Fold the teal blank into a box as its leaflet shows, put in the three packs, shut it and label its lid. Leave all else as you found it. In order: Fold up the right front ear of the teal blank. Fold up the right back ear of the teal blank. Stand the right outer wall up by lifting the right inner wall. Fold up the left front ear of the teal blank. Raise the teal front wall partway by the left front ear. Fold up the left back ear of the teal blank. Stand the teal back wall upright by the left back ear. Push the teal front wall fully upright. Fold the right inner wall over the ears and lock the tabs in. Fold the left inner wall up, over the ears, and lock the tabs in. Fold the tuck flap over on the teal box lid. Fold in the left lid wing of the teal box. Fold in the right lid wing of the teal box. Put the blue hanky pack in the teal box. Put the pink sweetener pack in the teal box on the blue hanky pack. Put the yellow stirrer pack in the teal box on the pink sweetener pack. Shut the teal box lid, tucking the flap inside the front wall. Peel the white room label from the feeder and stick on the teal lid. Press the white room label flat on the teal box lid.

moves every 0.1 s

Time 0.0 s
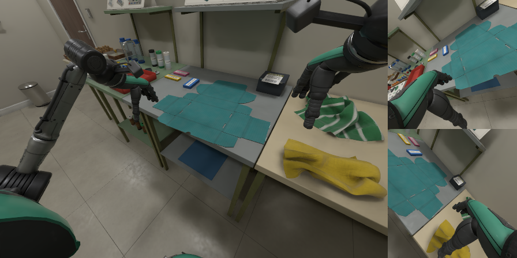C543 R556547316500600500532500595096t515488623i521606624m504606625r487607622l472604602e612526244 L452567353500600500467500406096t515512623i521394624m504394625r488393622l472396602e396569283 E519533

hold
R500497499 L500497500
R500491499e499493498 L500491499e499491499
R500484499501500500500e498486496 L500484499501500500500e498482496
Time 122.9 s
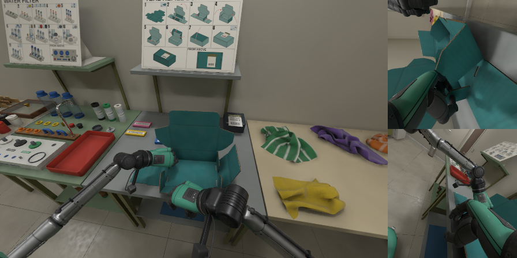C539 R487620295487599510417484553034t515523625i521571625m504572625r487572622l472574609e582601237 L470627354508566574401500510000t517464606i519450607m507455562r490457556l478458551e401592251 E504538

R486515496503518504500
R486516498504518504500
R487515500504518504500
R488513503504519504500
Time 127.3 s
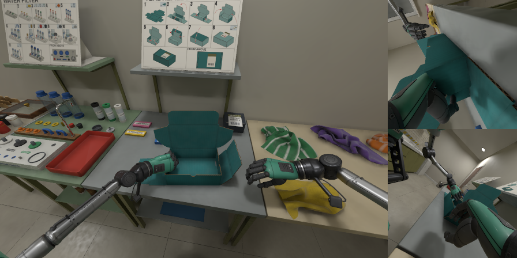C539 R554620320451586510414450509034t515522625i521571625m504571625r487572622l472574609e616570239 L470627355507541591400501507000t518464607i519450607m507455562r490457556l478458551e399593244 E504538

R499499533504498511500
R499500513502499504500
R500501502
Re502497500
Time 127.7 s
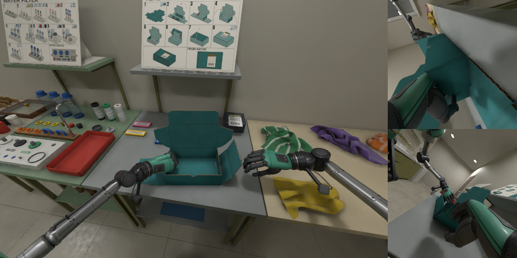C539 R553619329442580512420441505034t515522625i521571625m504571625r487572622l472574609e610577246 L470627355507541591400501507000t518464607i519450607m507455562r490457556l478458551e400593244 E504538

hold
hold
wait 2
R500500501
R501500502
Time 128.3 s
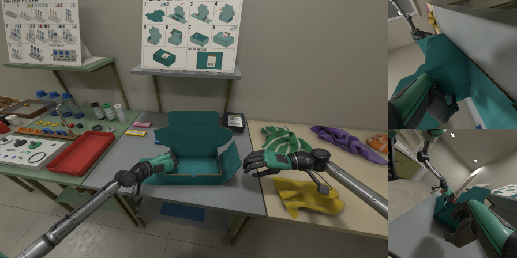C539 R553620328442581512419441506034t515522625i521571625m504571625r487572622l472574609e610576246 L470627355507541591400501507000t518464607i519450607m507455562r490457556l478458551e399593244 E504538

hold
hold
Lt502483490i504515488
hold
R498501505500500501500 L502506498503500500500
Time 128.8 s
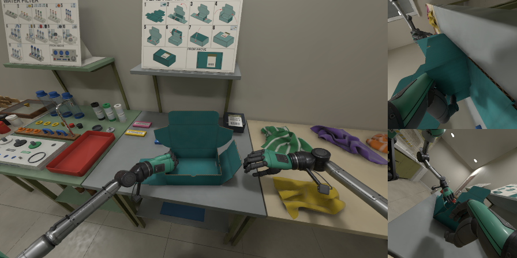C539 R554620329442581512419441506034t515522625i521571625m504571625r487572622l472574609e610576246 L470627355507541591400501507000t518464607i519450607m507455562r490457556l478458551e399593244 E504538

R495503517500498503500 L503505499505498500500
R493504526500495504500 L504504500507496500500
R492504530500494504500 L505503500507495500500
R488502525500496504500 L504503499507495500500
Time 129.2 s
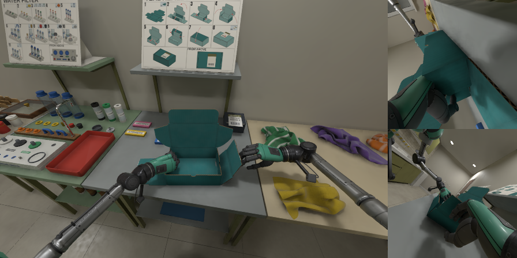C539 R550621339436577508423436501034t515522625i521571625m504571625r487572622l472574609e602579258 L471626355502537593400501502000t518464607i519450607m507455562r490457556l478458551e404597240 E504538

R481496513500498505500
R475492504500499506500 L502504498
R470491500500500506500
R468493500500500504500e495505499
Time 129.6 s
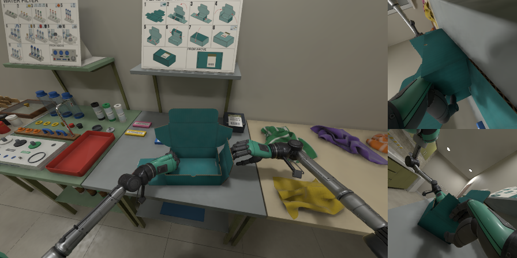C539 R539618341430571507429430500034t515522625i521571625m504571625r487572622l472574609e596582262 L471626355500535593400500500000t518464607i519450607m507455562r490457556l478458551e407598239 E504538

R468498500500500502500e495504500
R470501500
R474505500500500498500
R481505500500500496500
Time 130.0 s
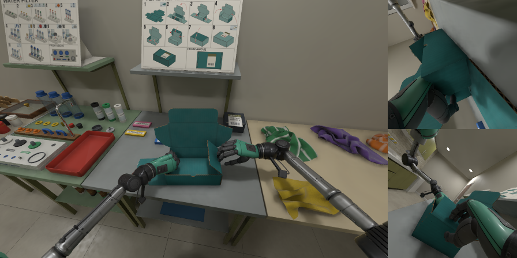C539 R528618341431572507428430500032t515522625i521568624m504571625r487572622l472574609e593584263 L471626355500535594400500500000t518464607i519450608m507455562r490457556l478458551e407598239 E504538

R489504500i500504501
hold
R498502500i501506502
hold
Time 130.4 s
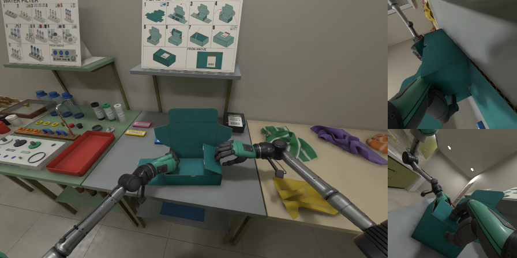C539 R526619341432573507427431500034t515522625i521571625m504571625r487572622l472574609e593584263 L471626355500535594400500500000t518464607i519450608m507455562r490457556l478458551e407598239 E504538

Ri501504501
hold
R497502500500500497500
R491503500500500491500
R487504500500500485500
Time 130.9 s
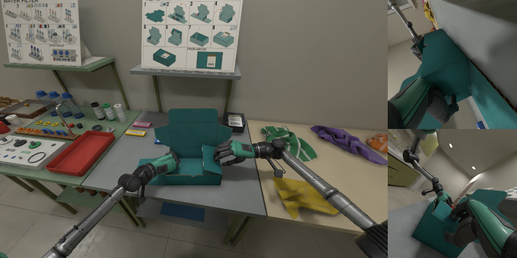C539 R524619341435576507424435500035t515522625i522573626m504571625r487572622l472574609e593583263 L471626355500535594400500500000t518464607i519450608m507455562r490457556l478458551e407598239 E504538

R489505501500500482500
R493506500500500481500i499498500m500501501
R494506500500500480500
R494507500500500480500e505485511
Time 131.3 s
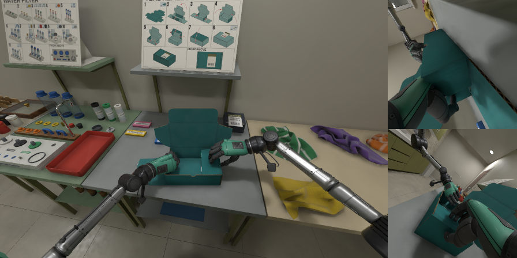C539 R522621341458591507409458499035t515522625i521572626m504571624r487572622l472574609e596578266 L471626355500535594400500500000t518464607i519450608m507455562r490457556l478458551e407598239 E504538

R494509500499500481500m500501502e502485512
R495511500499500481500i500499499
R496512500500500481500t501502499
R496513500500500482500
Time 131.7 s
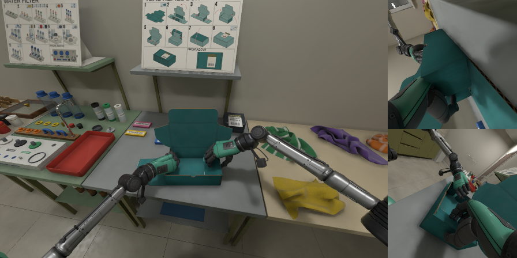C539 R521625341484599507401484499036t515521625i521572625m504573626r487572622l472574609e596573272 L471626355500535593400500500000t518464607i519450608m507455562r490457556l478458551e407598239 E504538

R497514500500500485500
R498514501500500490500t501503500i501499500m499499499
R500513501t500503500m500497499r500497500l500497500
R500510501t500506499i500497500m500496499r500494500l500494500
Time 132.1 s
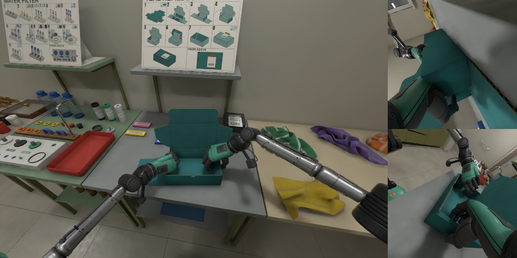C539 R521631341500600507400500499036t515521624i521572625m504572626r487571622l472573609e593572275 L471626355500536593400500500000t518464607i519450608m507455562r490457556l478458551e407598239 E504538

Rt500508499
R500502500i499497500
Rt500505500i500499500
Rt500503500l500499500
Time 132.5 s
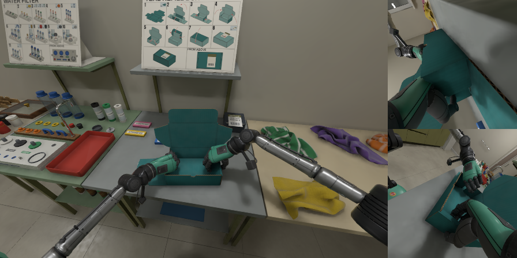C539 R521632341500600507400500499032t515523624i521570625m504569625r487567622l472568609e593573274 L471626355500535593400500500000t518464607i519450608m507455562r490457556l478458551e407598239 E504538

Rt500502500i500501500m500501500
Rt501507499i500498500m500499500r500499500
R501500501t502518495i500493498m500496499r500498499 Lt501483489i503514489
R503500501t503528491i499487496m500493498r500496499
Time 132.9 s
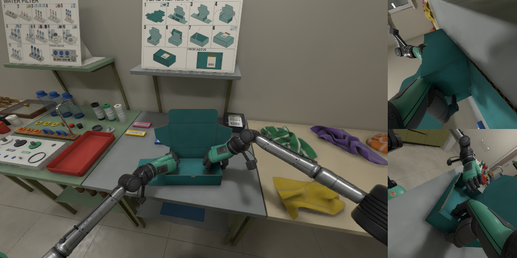C539 R521632341500600507400500499029t515524624i521568625m504568625r487566622l472567609e593573274 L471626355500536593400500500000t518464607i519450608m507455562r490457556l478458551e407598239 E504538

R503499501t503529490i499487496m500493498
R501497500500500500500t503526491i500488497m500492498l500498500
R500496501t501520493i500490498m500494499r500498500l500496500
R499495501t501518493i500492498m500495499l500495500
